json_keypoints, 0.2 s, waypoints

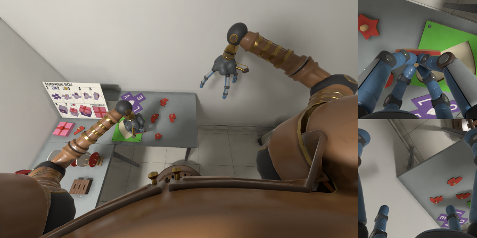R 611 -371 1129, 0 0 -100, 0 100 0, 195, tips 0 -110 179, 109 0 179, 0 109 179, -109 0 179. L 502 198 888, 0 0 -100, -74 68 0, 7, tips 0 12 179, 14 -1 178, 0 -16 179, -13 0 179. Base. Camera 101 -14 1687, 47 -9 -88, -19 -98 0
{"right": {"points": [611.1, -371.6, 1249.2, 610.8, -479.1, 1129.0, 610.8, -263.7, 1129.3], "thumb": [0.0, -109.6, 178.9], "index": [109.4, 0.0, 179.0], "middle": [0.0, 109.4, 179.0], "ring": [-109.4, 0.0, 179.0]}, "left": {"points": [501.8, 197.9, 1007.9, 491.5, 207.7, 888.0, 511.7, 189.1, 887.9], "thumb": [0.0, 11.5, 178.8], "index": [13.9, -0.5, 178.3], "middle": [0.1, -15.6, 178.6], "ring": [-13.3, -0.5, 179.0]}, "base": [0.0, 0.0, 0.000]}

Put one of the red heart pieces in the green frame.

{"right": {"points": [610.7, -370.9, 1249.5, 610.5, -478.4, 1129.4, 610.5, -263.0, 1129.7]}, "left": {"points": [513.9, 262.9, 1003.5, 504.6, 267.1, 883.5, 523.3, 259.8, 883.5], "thumb": [0.0, 7.4, 176.4], "index": [7.2, -0.5, 174.9], "middle": [0.0, -8.0, 174.9], "ring": [-6.4, -0.4, 175.3]}, "base": [0.2, 0.6, -0.001]}
